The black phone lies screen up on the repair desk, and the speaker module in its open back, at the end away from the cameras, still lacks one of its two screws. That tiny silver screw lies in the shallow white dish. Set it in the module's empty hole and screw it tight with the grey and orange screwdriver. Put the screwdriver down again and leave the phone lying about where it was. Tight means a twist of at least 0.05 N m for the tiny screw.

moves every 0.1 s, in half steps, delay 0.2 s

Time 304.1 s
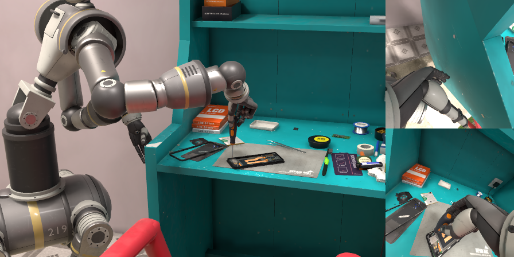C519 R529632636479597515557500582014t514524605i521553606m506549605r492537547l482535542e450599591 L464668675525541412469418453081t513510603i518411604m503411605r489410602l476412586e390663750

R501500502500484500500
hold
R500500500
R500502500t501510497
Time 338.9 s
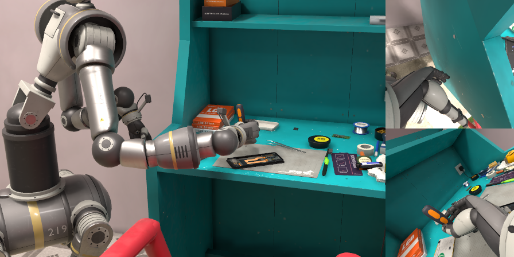C519 R536642659483518597598500518012t512528604i519553605m505552605r492536547l482535542e442641614 L464668675525541412469418453081t513510603i518411604m503411605r489410602l476412586e391663749

R503508489497500499500
R504504482496500500500
R506498477490500498500
R508500476486500498500
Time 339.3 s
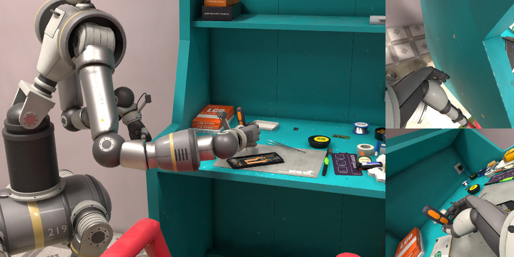C519 R536644657483519597598500518012t512528604i519553605m505552605r492536547l482535542e443641614 L464668675525541412469418453081t513510603i518411604m503411605r489410602l476412586e391663749

R510502477482500496500
R510502479478500496500
R511502486473500496500
R509502491471500497500
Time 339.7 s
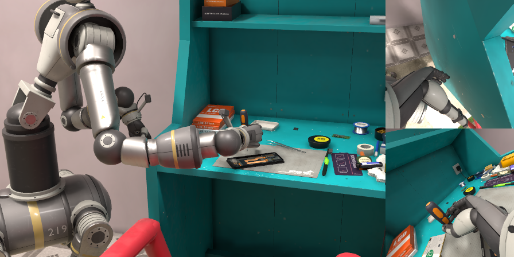C519 R538644652483530594598499518012t512528604i519553605m505552605r492536547l482535542e445637610 L464668675525541412469418453081t513510603i518411604m503411605r489410602l476412586e390663749

R508502494470500495500t499513495i499493498m500493497e504466473
R507500496470500493500
R507500501470500495500
R506500504473500496500
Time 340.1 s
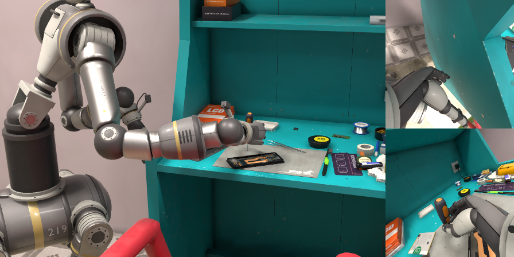C519 R540644650485550585598500518010t511529604i520553605m505550604r492536547l482535542e446630605 L464668675525541412469418453081t513510603i518411604m503411605r489410602l476412586e390663749

R504500503478500496500
R504500503483500497500t502511496
R501500502490500498500
Rt502509497
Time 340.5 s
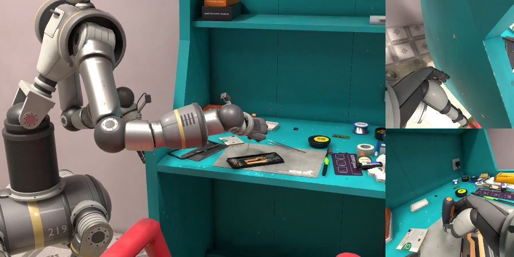C519 R541645650486565575598500518009t510530603i520553605m505550604r492536547l482535542e447625601 L464668675525541412469418453081t513510603i518411604m503411605r489410602l476412586e390663749

Rt501508498i499494499m500495498
Rt502509498
R501502502t501507498i499495499m500496498
R502500504498500501500t501509497i499494498
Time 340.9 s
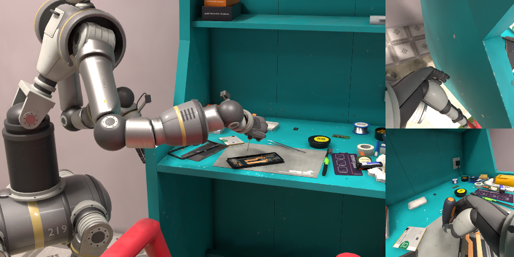C519 R541645650487567573598500518009t511530604i520553605m505550604r492536547l482535542e447624601 L464668675525541412469418453081t513510603i518411604m503411605r489410602l476412586e390663749

R503500505494500501500t501511497i499493498m500495498
R502500508487500502500t501509497i499494498m500496498
R503498510484498504500t501508498
R504498512482498505500
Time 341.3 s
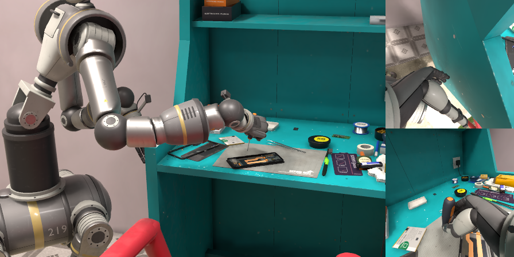C519 R541645650486569571598501518009t511530604i520553605m506550604r492536547l482535542e448622600 L464668675525541412469418453081t513510603i518411604m503411605r489410602l476412586e390663749

R505498513480500506500
R503498514480500506500
R502498513484498504500
R502498508488498504500
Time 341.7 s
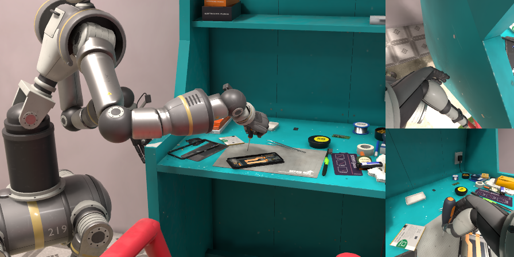C519 R542644653483578560598508518009t512529604i519553605m506549604r492536547l482535542e453615597 L464668675525541412469418453081t513510603i518411604m503411605r489410602l476412586e390663749

R503500505490500503500
R502500504
hold
hold
